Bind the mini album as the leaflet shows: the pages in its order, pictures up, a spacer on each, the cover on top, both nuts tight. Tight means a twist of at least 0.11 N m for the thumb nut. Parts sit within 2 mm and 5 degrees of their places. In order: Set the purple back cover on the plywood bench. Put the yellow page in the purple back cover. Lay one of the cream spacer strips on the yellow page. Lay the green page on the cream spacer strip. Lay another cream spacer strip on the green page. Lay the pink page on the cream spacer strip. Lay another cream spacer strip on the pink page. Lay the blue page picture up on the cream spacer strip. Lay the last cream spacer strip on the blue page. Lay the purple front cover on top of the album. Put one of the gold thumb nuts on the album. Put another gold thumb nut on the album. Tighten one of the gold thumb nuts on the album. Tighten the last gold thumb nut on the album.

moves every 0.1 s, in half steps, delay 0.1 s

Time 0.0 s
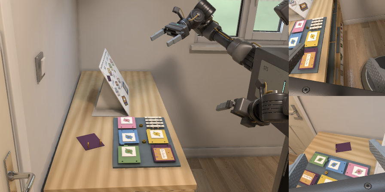C522 R515567571423541451446498584110e581559660 L574608471480550584592539498110e623602369

hold
B503500495
B509500481
B518499462
R495504506 L493502505 B525499447
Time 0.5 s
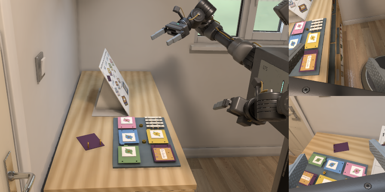C522 R515566578420541456451498587110e585558664 L568608475485550585591540493110e610602371

B529498440
B529498439
B527499443
B522499455
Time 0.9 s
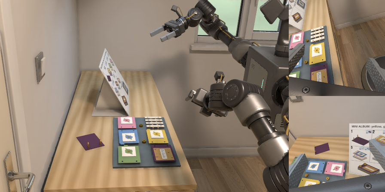C522 R514567606413541472469498595110e599559675 L545608495502550586589539475110e571602382

B515499469
R502498496
L504498495
R505496494
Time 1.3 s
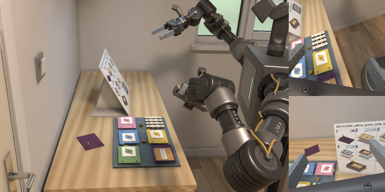C522 R514567611412542476472498596110e603559677 L542608499505551586588539472110e559602387

hold
hold
hold
hold
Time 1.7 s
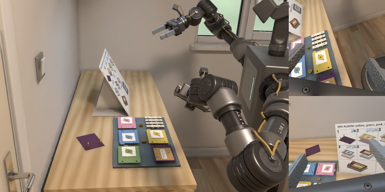C522 R514567611412541476472498596110e603559677 L542608499505550586588539472110e560602386

R502498499
hold
hold
L496502501500498500468
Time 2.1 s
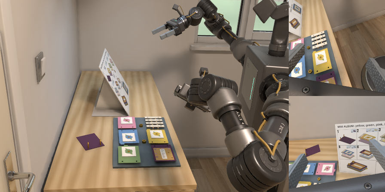C522 R514567611412541476472498596110e603559677 L542608498505550586588540472110e560602386

L476510504497492495500
L452522509494484492500
L427532514491476487500
L409540517489472484500
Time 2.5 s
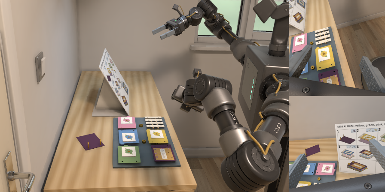C522 R515567611412541476472498596110e603559677 L533612500499553585592533480078e555604390

L404544516487468485500
L401544515487466485500
L401544515487466485500
L402544517487466485500e453492547
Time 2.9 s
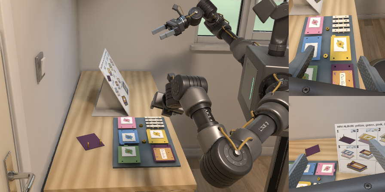C522 R515567611412541476473498596110e603559677 L512621504488561578598521499078e544607401

L403544514487466485500e456482545
L403544514487466485500e457476547
L401544515487468485500e456478552
L398544515487468485500e455482561
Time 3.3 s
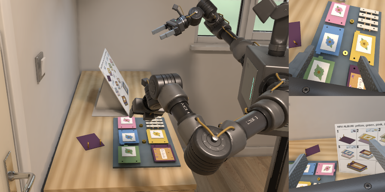C522 R515567611412541476472498596110e603559677 L492631507479570568597510520078e535603411

L398546515488470486500
L397546516489472488500
L395546517490476490500
L398544517493480493500
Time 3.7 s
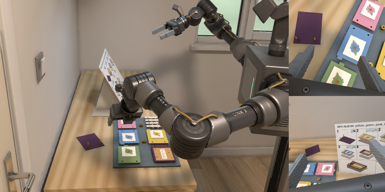C522 R514567611412541476473498596110e603559677 L470640511474578557592503538078e526601426

L402542517494482495500
L408540515494484495500
L426532512494488495500
L447522508496490498500
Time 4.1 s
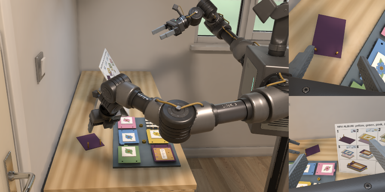C522 R514567611412541476473498596110e603559677 L452649514473581551588500547078e520598444

L471510503
hold
hold
L500500500
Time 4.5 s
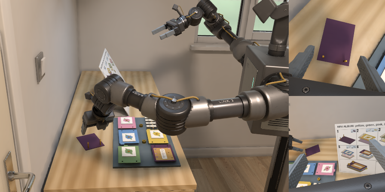C522 R514567611412541476472498596110e603559677 L448650515471582550587500549078e519598447

hold
hold
hold
hold
L501520502499500498500
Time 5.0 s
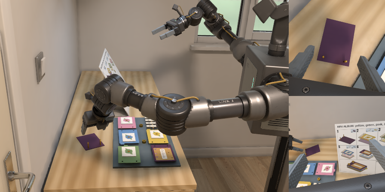C522 R514567611412541476472498596110e603559677 L448650515471582550587500549078e519598447

L502540503
L501548504
L499540503
L501532502
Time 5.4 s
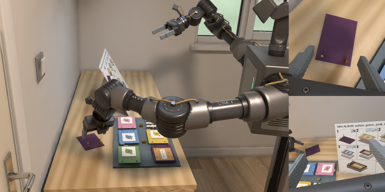C522 R514567611412541476472498596110e603559677 L448658516472582549587500549078e519602449

L503528501
L503528501
L500524500
L498514501
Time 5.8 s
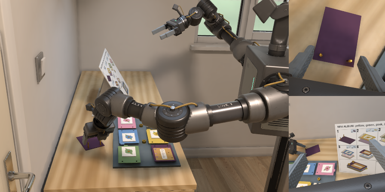C522 R514567611412541476472498596110e603559677 L449664516472582550587500549078e520605449

hold
hold
L502498499500500500475
hold
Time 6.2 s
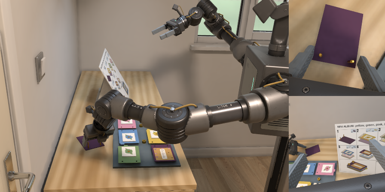C522 R514567611412541476472498596110e603559677 L449665516472582550587500549078e520606449

hold
L500500500
hold
hold
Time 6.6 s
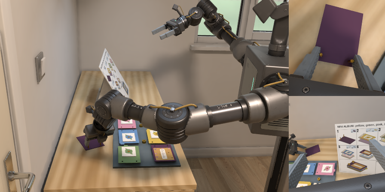C522 R514567611412541476472498596110e603559677 L449665516472582550587500549058e520606449

hold
L500500500500500500494
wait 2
L500476500
L502452499
L506440488
L517446471
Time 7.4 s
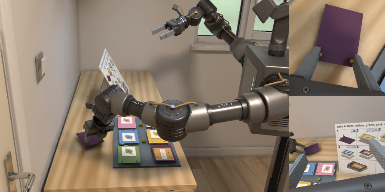C522 R514567611412541476472498596110e603559677 L449657515472582549587500550058e520602447

L532464444
L545484420
L554496406
L558498404
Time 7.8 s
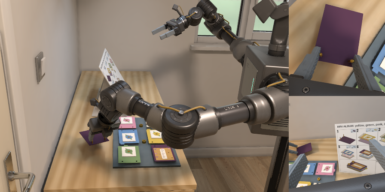C522 R514567611412541476472498596110e603559677 L457652500471582549587500550058e525602429

L560500407
L564502417
L573500461502506499500
L578500511502512499500
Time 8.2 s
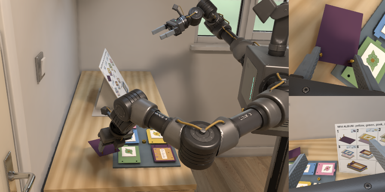C522 R514567611412541476472498596110e603559677 L471652484472582550587500549058e535604411

L565500562499514498500
L546502595499512498500
L535502610500512500500
L530500610502512499500
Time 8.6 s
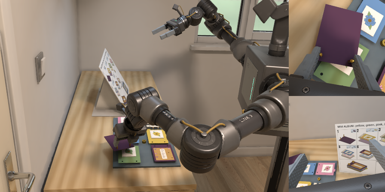C522 R514567611412541476472498596110e603559677 L482653501477582552591500541058e532606416

L531498608502510499500e462496568
L530498606500510500500e463486569
L532500609501512502500
L532500609501512502500
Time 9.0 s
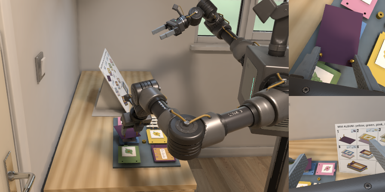C522 R514567611412541476472498596110e603559677 L488652524481582554594500533058e525605432

L531500608500510500500
L531498608500510500500
L531498608500510500500
L532498606500512500500
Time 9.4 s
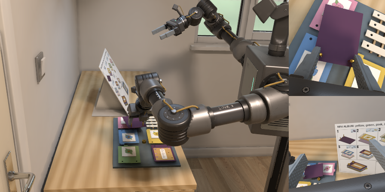C522 R514567611412541476472498596110e603559677 L495653546486582555597500526058e520605451

L530498606501510502500
L531500608503510501500
L531500605502510499500
L532498606500510500500
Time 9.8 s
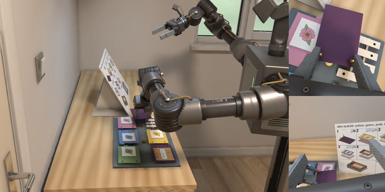C522 R514567611412541476472498596110e603559677 L502653569490582556598499518058e519604471

L531498608501510502500
L530500603501510502500
L527504591501510502500
L522512574500508500500
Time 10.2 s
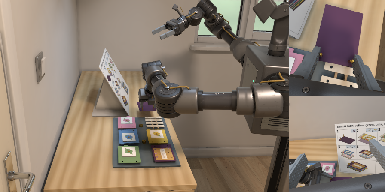C522 R514567611412541476473498596110e603559677 L508653590494582557599500511058e522602491

L514528549500504500500
L508542526
L503548508
L500542500
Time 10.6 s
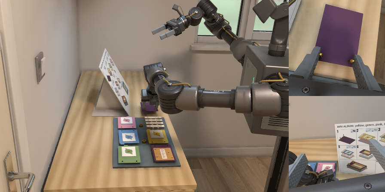C522 R514567611412541476472498596110e603559677 L511661598495582557600499509058e525605498

L499524498
L500508500
hold
hold
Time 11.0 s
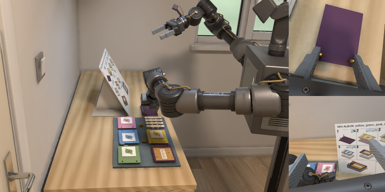C522 R515567611412541476472498596110e603559677 L511664598495582557600500509058e525608498

hold
L499502498
L500504500
L500506500
L500506500500502500520
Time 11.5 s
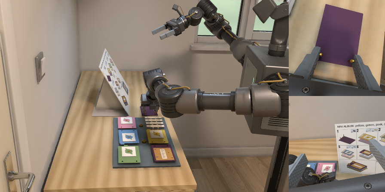C522 R514567611412541476472498596110e603559677 L511665598495582557600500509058e525608498

hold
L500500500500500500500
hold
hold
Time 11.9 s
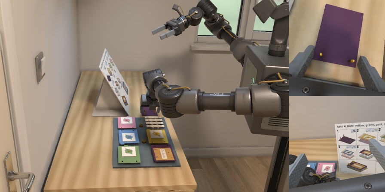C522 R514567611412541476472498596110e603559677 L510665598496582557600499508078e525608498

hold
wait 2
L500474500
L501448497
L499432488
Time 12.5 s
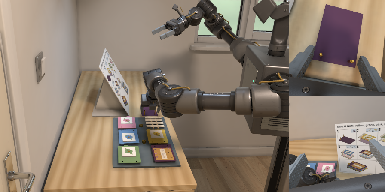C522 R514567611412541476472498596110e603559677 L510660598495582557600500509078e525605498

L502432474
L502444447
L505462419
L504474400
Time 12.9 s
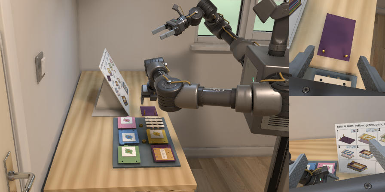C522 R515567611412541476472498596110e603559677 L511649590495582557600500509078e521600488

L504480393500500500460
L505482392499500498460e486484393
L506482393499500498460e492478394
L505482395499500498461
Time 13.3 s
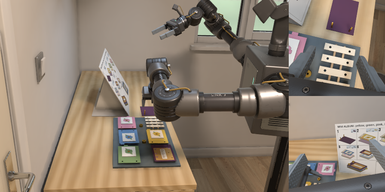C522 R514567611412541476472498596110e603559677 L511644568495582557600500509059e517597466

L505482395e504480397
L504482393e511468393
L506482393e520476391
L507482395e524484398
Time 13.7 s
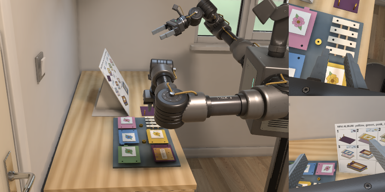C522 R514567611412541476472498596110e603559677 L512640543495582557600500509027e519593444

L506484393
L505482395
L503482396
L504482397
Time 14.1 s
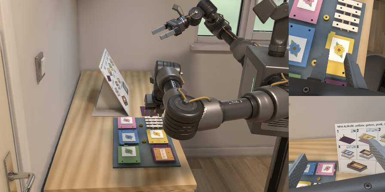C522 R514567611412541476472498596110e603559677 L513637524495582557600500509027e527591423

L505484406
L504486424
L502492447
L501496473
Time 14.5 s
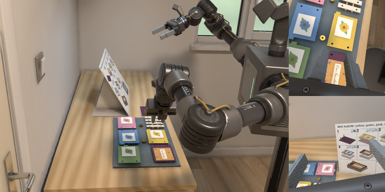C522 R515567611412541476472498596110e603559677 L514633506495582557600500509027e535590409

hold
hold
hold
B500500501
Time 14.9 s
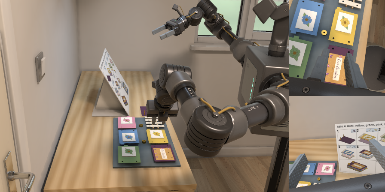C522 R514567611412541476472498596110e603559677 L514633504495582557600499509027e536590408

B500500510
B500500526
R498500497 L499500496 B500500543
B500500556
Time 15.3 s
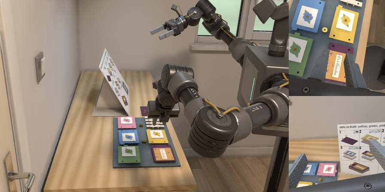C522 R510567605414541471467498595110e593559674 L515633498492582556599499514027e544590401

B500500562
R501498497 B500500562
B501500556
B501500546
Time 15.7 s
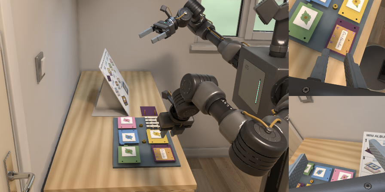C522 R498567579420542456451498587110e566559663 L522633474482582554595499532027e569590385

B501500529
B501500512
R502500506 L501500504
hold
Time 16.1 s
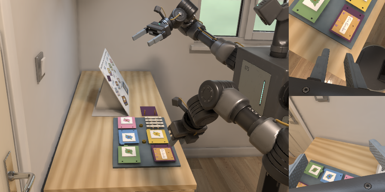C522 R494567568424542450445498583110e559559659 L526633466478582553592499539027e577590382

hold
hold
R502502496500498500483
R505518489503492498500
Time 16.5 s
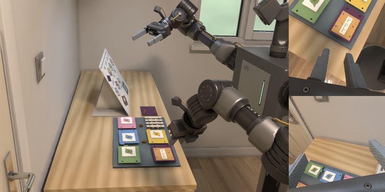C522 R494567569424541450445498583110e559559659 L526633466478582553592499539027e576590382

R509536482509486496500
R514554471513478494500
R517566461514472493500
R520572459516468491500
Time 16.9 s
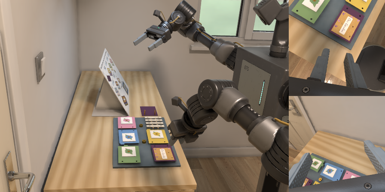C522 R497576564432548444435495576093e556563658 L526633466478582553592499539027e576590382

R520572459516468491500
R521572461516470491500
R521574461516468491500e475516481
R521574461516468491500e474514479
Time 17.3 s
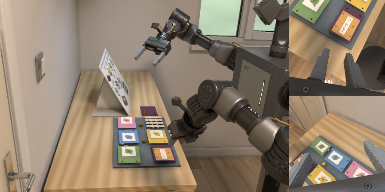C522 R501591555449558437419491558093e551567655 L526633466478582553592499539027e576590382

R521574461516468491500e469514473
R521572464516468491500
R523574462518468490500
R521576461516470491500
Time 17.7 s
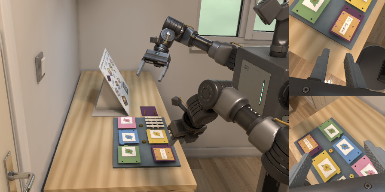C522 R505607547468569435407491536093e544570649 L526633466478582553592499539027e576590382

R522580458516470491500
R524586457516470491500
R525590456517470493500
R524592454514474493500e459526441
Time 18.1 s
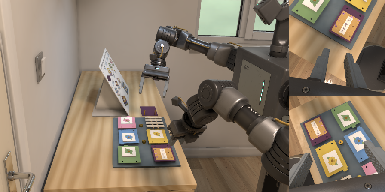C522 R510627537489579440401495512093e535576638 L526633466478582553592499539027e576590382

R523592452511478495500
R522590455509482496500
R520580459509484496500
R516564467508486497500
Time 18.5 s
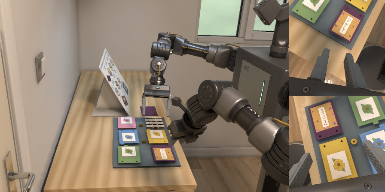C522 R514643529499583444400498498093e527583626 L526633466478582553592499539027e576590382

R513546476505490497500
R506522488
hold
hold
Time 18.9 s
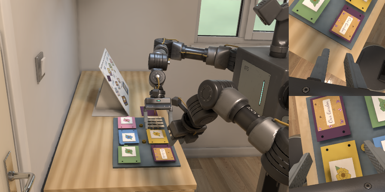C522 R516652524504585447400500492093e525586621 L526633466478582553592499539027e576590382

hold
R500500500
hold
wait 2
R500516507
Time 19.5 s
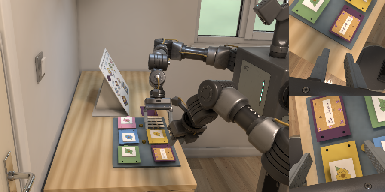C522 R516652524504585447400500492093e525586621 L526633466478582553592499539027e576590382

R501532512
R502542513
R501540512501502502500
R501534509
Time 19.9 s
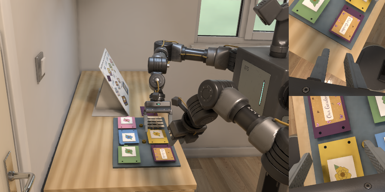C522 R517658526504585447400500492093e526591623 L526633466478582553592499539027e576590382

R501528504
R500524500
R500522500
R500514500
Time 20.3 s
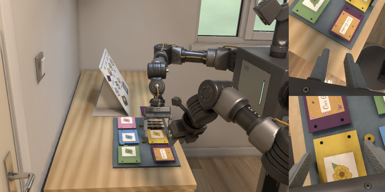C522 R517664527503585447400499493093e526595623 L526633466478582553592499539027e576590382

hold
hold
R503500501500500500487
R500500500
